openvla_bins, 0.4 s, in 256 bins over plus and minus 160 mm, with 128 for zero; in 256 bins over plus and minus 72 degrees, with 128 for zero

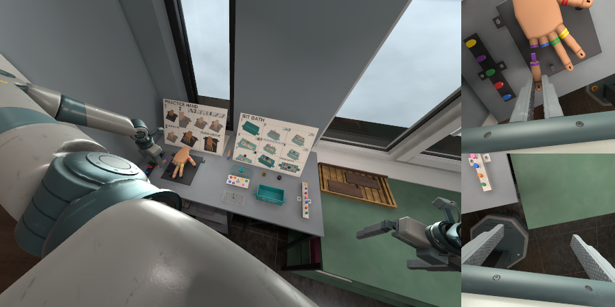R 489 303 487, 1 61 79, 82 45 -36, 128. L -387 59 844, 0 61 79, 84 43 -33, 14. Base. Head 35 52. Camera 815, 0 -61 -79

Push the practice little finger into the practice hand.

128 128 128 128 128 128 255 128 141 143 129 129 129 0 128 128 128 128 128
